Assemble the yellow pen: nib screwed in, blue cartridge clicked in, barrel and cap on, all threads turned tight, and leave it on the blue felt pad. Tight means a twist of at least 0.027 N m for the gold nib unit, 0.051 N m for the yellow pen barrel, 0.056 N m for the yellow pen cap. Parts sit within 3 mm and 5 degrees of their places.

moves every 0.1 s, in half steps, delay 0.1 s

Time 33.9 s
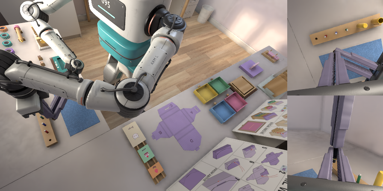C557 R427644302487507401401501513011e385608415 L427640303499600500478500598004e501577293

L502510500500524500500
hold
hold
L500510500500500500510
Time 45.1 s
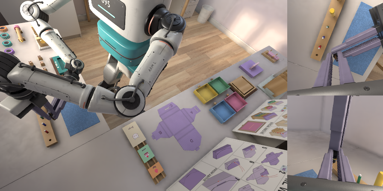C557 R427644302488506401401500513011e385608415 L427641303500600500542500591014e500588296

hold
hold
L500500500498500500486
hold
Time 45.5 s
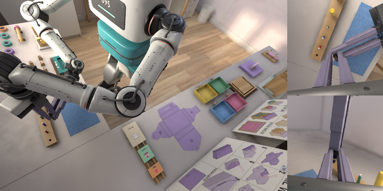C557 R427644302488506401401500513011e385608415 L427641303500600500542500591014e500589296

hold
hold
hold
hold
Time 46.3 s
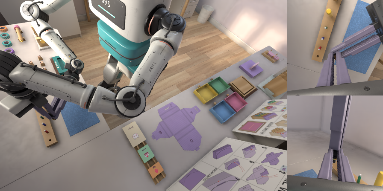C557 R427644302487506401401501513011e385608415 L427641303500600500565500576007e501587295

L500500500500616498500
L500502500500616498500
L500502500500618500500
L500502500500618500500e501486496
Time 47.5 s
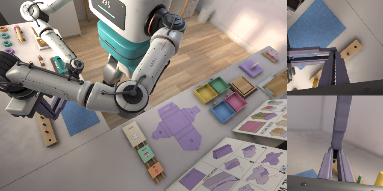C557 R427644302487506401401500513011e385608415 L427641303500600500476500403004e501581294

L500502500500610498500
L502504500498570498500
L502504500
L500502500500504500500
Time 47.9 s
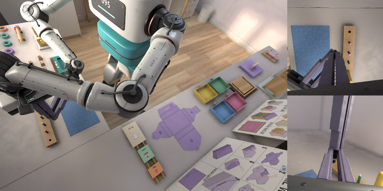C557 R427644302487506401401501513011e385608415 L427641303500600500423500436004e501581294

L500502500
hold
L500502500500498500522
hold
hold
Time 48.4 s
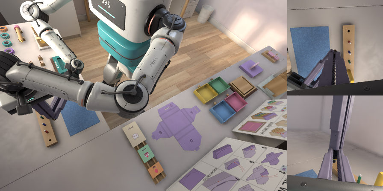C557 R427644302487506401401500513011e385608415 L427641303500600500423500437004e501581294

hold
hold
L502496502
L502488502500498500500
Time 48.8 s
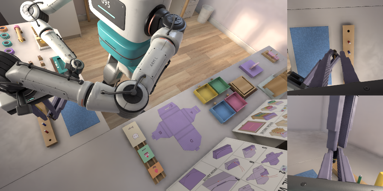C557 R427644302488506401401500512011e385608415 L427641303500600500423500436025e501580294

L494478503500486500500
L487474506500472500500e485484506
L476486514500448500500e477488511
R498502500500502500500 L468500519500424500500e470498517
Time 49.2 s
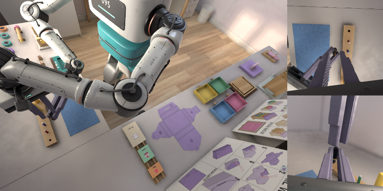C557 R427643302487505401401500513011e386608415 L425636304500600500434500425026e498578295

R488502498500510500500 L463512522500410500500e463506522
R477500495500518500500 L459514524500404500500e459510526
R467500493500526500500 L457518525500402502500e458512529
R458502492498532500500 L457518525500400502500e464508528
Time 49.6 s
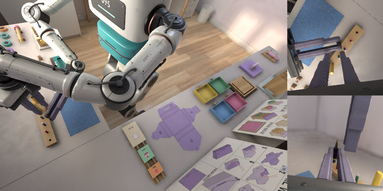C557 R423643301478505403402500522011e388610413 L417639309500600500497500400026e489580301

R456504492498534500500 L459518524500400502500
R461506494500532500500 L459518524500402500500
R473508496500522500500 L461520524500410500500
R486512498500512500500 L466522519498422502500
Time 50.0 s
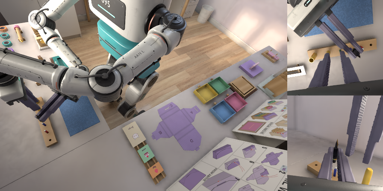C557 R414644299456505411410501545011e395615409 L407643315501600501566500425026e480582308

R492512499 L478528513498444502500
R498510500 L487534508500468502500
L494538503500486500500
L498538500
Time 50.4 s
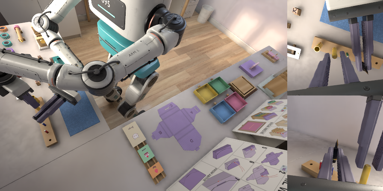C557 R413647299453505412412501548011e396616408 L403650317500600500589500454026e478586312

L498528500
L500518500
hold
hold
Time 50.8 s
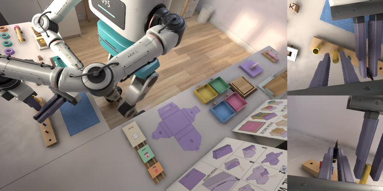C557 R413647299453505412412500547011e396616408 L403655318501600500589500454026e478588313

hold
hold
R502504500500502500490 L500500500500500500484
R502508500
R502510498
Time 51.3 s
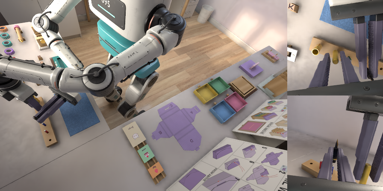C557 R413647299452505412412500548011e397617408 L403655317500600500589500454026e478588313

R500512500
R500512500502500500500
R500512500
hold
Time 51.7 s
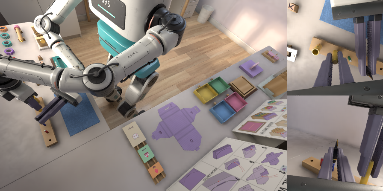C557 R413650299452505413412500548011e398618408 L403655318500600500589500454014e478588313

hold
hold
R500506500
R500514500
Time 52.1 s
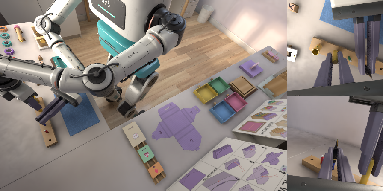C557 R413650299452505413412500548011e398618408 L403655318500600500589500454014e478588313

R500520500502500498500
R500526500
R500532502507500495500
R500532502509500495500
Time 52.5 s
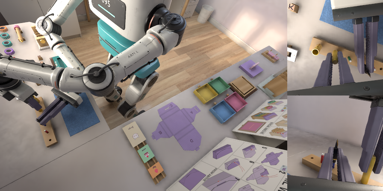C557 R413653299452505413412501548011e399619408 L403655318500600500589500454014e478588313

R500536500e502500498
R500540502509500495500
R500540502511498494500
R500540502
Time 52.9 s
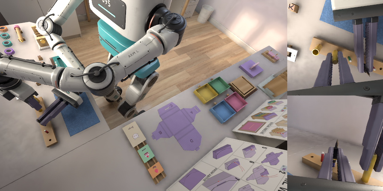C557 R413653299451505413413501549011e399619408 L403655318500600499589500454014e478588313

hold
hold
R500526500508500497500 L500498498
R500518500506500497500 L500492498
R500504500504500497500 L500480498502496500500
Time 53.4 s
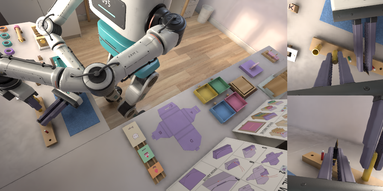C557 R413654299452506413412501548011e399619408 L403654318500600500589500454014e478588312

R500486500502500498500 L500470498500490500500e503480493
R500462500500500500500 L502460498500478500500e505474491
R500442500496500499500 L504452497500466500500
R502440500491500491500 L508448497500454500500
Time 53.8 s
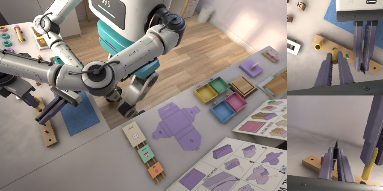C557 R413647299452507413412502548011e396616408 L403646317500600500595500469014e478583311

R502446500485500478500 L508444497500444500500
R505458503475498457500 L508442497500440500500
R507472505464496439500e492514527 L508442497500440500500
R509484505458496423500e499524533 L508442497502440500500
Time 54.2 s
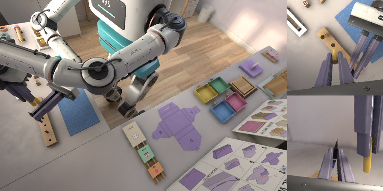C557 R414638299455505411418537544011e394617412 L405633316500600500599500513014e479578309

R509488505455496416500e506532538 L507442495502440500500
R511492504454494412500e512536541 L507442495500438500500
R511494504454494412500e514536540 L508442497500438500500e502460498
R511494506456494412500e516534538 L508444497500440500500e504452497
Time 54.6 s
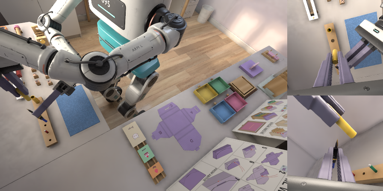C557 R417635300462503408462591519011e396624420 L407620316500600501582500557014e479571309

R511492506460492409500e516532538 L507444495500442500500e506452497
R511492506462492409500e518532538 L511450494500448500500e509456495
R509494507462492409500e521530535 L517458491500454500500e517460489
R511492504464490408500e523528535 L526472486500468500500e526468482
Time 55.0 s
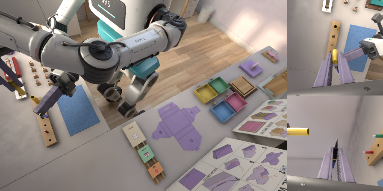C557 R419634302468500405530595490011e400631429 L409608314500600500553500585014e481562307

R511492504466490406500e525528535 L534486483500482500500e537476474
R511494506468490406500e529528532 L541496480502492500500e544482469
R511494506470488407500 L545502479e546484469
R511494504473488413500 L543504479e543484473
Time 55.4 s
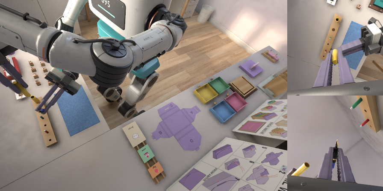C557 R421632303475497403585547477011e406637436 L418607310499600501546500589014e491557301

R509494505476490423500 L538504482e535490479
R507494505483492444500 L526504488
R503496504490496463500 L517502491
R500498500495498482500
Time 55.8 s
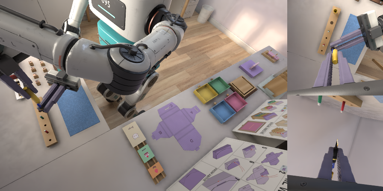C557 R423631304479495402598502479011e411641440 L424607307499600501546499589014e497556297

L502500500
R500500500500500500500
hold
L500500498
L497502496
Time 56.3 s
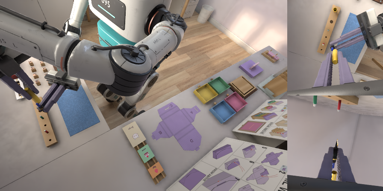C557 R423631304480495402598500480011e412641440 L425607307500600501546499589014e498556297

L493504493
L491506493
L493508493500502500500
L495514497496502501500
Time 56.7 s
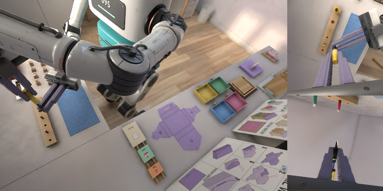C557 R423631304480495402598500480011e412641440 L423609305500600501547499588014e496557297

L498516502490500501500
L501516508490500501500
L501516508492500503500
L503516506494500503500
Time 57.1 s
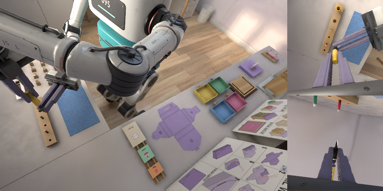C557 R423631304480495402598500480011e412641440 L423612306498600494547506588014e497558297

L501512504494500501500
L500510502
L500508502
L500506498
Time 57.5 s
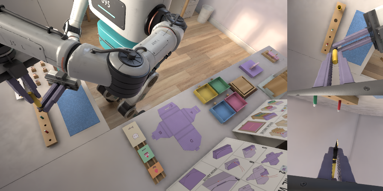C557 R423631304480495402598500480011e412641441 L423614307498600491547509588014e497558297

L499504496
L499502492
L499502492
L499502492500500500500
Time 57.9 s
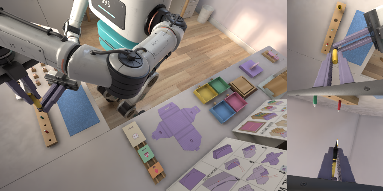C557 R423631304480495402598500480011e412641440 L423615306498600492547507588014e497559297

L499502492502500500500
L499502492506500499500
L499502494508500499500
L500504498510500499500
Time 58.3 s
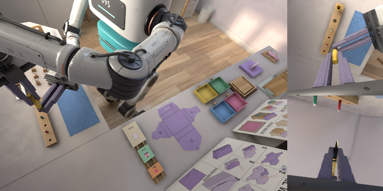C557 R423631303480495402598500480011e412641440 L423615305499600498547502588014e497560297

L500504500508500499500
L500502500504500499500
hold
hold
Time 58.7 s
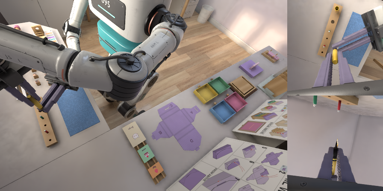C557 R423631304480496402598500480011e411641440 L423616305500600502547498588014e497561296

R498500500498500498500 L500502500
L500506500500508500500
L500506500502550500500
L500504500502594500500e500504500
L502502500502612500500
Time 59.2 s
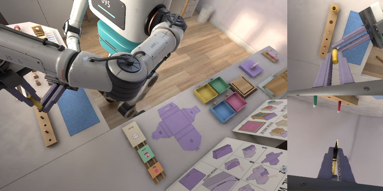C557 R423632304480496402598499480011e412641440 L423616305500600502568498573014e496561297

L502502500502616500500
L502504500502618500500e500506500
L502504500502618500500
L502502500502618500500
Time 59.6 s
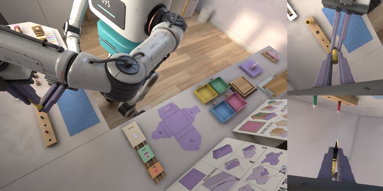C557 R423631304480496402598499480011e412641441 L423616305501600502600499493014e496562297

L502504500500618500500e500500500
L502504500500618500500
L502502500502618500500
L502504500502618498500
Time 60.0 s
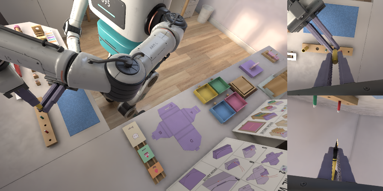C557 R423631304480495402598499480011e412641441 L423616305501600502557501418014e495563297

L502504500500618500500e500500500
L502504500500618500500
L502504498500616500500
R500498500 L502504498500616500500
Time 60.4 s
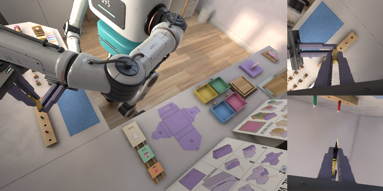C557 R423631304480495402598499480011e412641441 L423616305501600501471501404014e495563297

L502504500500618500500e498498500
L502504500500618500500
L500504500500618500500
L500504498500618500500
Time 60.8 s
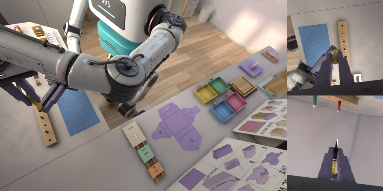C557 R423631304480495402598499480011e412642441 L423616305501600501407501463014e496564297

L500504498500618500500e500502500
L502504500500618502500
L502504500500618502500
L500504500500616500500e500500500
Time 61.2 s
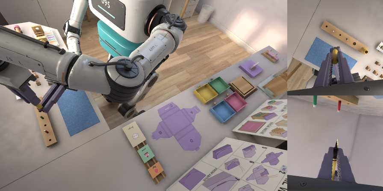C557 R423631304480495402598499480011e412642440 L423616305500600501413499550014e496565296

L500504500500616500500
L500504500500618502500
L502506500500610502500
L500504498500568500500
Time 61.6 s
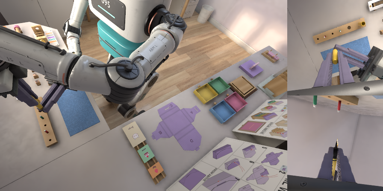C557 R423631304480495402598500480011e412642440 L423616305500600501483499599014e496565296

L500504500500524500500e502494500
hold
hold
L502504498500500500510
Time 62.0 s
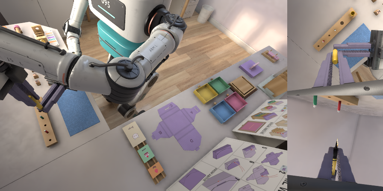C557 R423631304480495402598499480011e412642440 L423616305500600501504499600014e496564296

L500504498500500500508
hold
hold
L500502500500490500500
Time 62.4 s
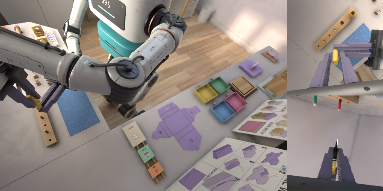C557 R423631304480495402598499480011e412642440 L423617305500600502504498600022e496565296

L500500502500450500500
L500500502498406500500
L502498500498386498500
L500498500500382498500e498494502
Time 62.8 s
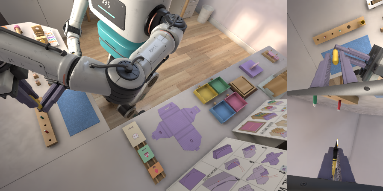C557 R423631304480495402598499480011e412642440 L423617305500600501447500585022e496565296

L500500500500382500500
L500500500498384500500
L500500500500384498500
L500500500500382500500e498492500
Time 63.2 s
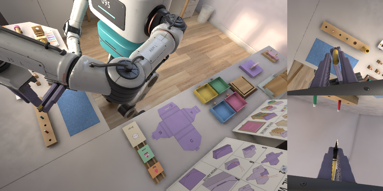C557 R423631304480495402598499480011e412642440 L423617305501600501401501512022e495565297

L500500500500382500500
L502498500500382500500
L500500500500382498500
L500500500498384498500e496492503
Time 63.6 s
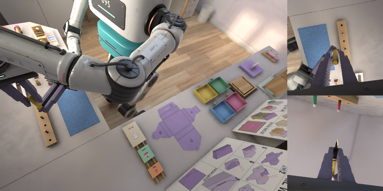C557 R423631304480495402598499480011e412642441 L423617305501600501429502429022e496564297

L500500500498384498500
L500500500500382500500
L500500500500382500500
L500500500498384500500e500492500
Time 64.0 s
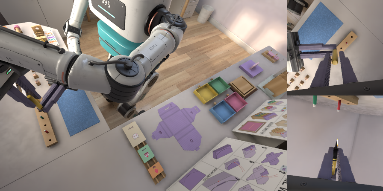C557 R423631304480495402598499480011e412642441 L423617305501600501511501401022e496564297

L500500500498384500500
L500498500500382500500
L500500500500382500500
L500500500500382500500e500492500
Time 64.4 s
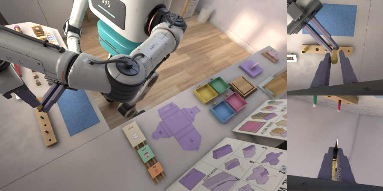C557 R423631304480495402598499480011e412641441 L423617305501600501585500447022e496563297

L500500500500384500500
L500500500500384500500
L500500500500382500500
L500500500498382500500e500494500
